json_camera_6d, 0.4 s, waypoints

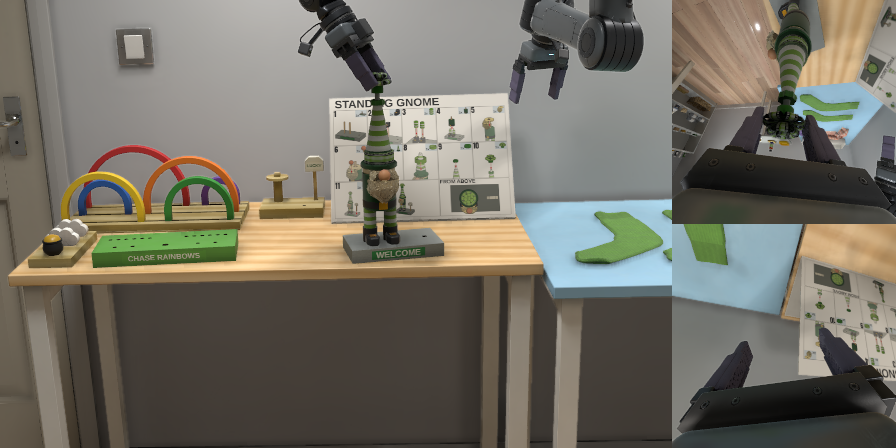R 450 -293 2129, -9 83 54, -92 14 -36, 94. L 78 -282 1844, 54 84 -1, 43 -27 86, 55. Base. Camera 614, -3 -96 -29
{"right": {"position": [0.450, -0.293, 2.129], "rotation": [0.374, 0.533, -0.759, -0.923, 0.138, -0.359], "gripper": 0.094}, "left": {"position": [0.078, -0.282, 1.844], "rotation": [-0.726, 0.466, 0.506, 0.429, -0.268, 0.863], "gripper": 0.055}, "base": [0.000, 0.000, 0.000]}

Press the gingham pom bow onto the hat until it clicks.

{"right": {"position": [0.449, -0.293, 2.129], "rotation": [0.374, 0.533, -0.759, -0.923, 0.138, -0.359], "gripper": 0.094}, "left": {"position": [0.078, -0.269, 1.848], "rotation": [-0.726, 0.466, 0.506, 0.428, -0.269, 0.863], "gripper": 0.045}, "base": [0.000, 0.000, 0.000]}
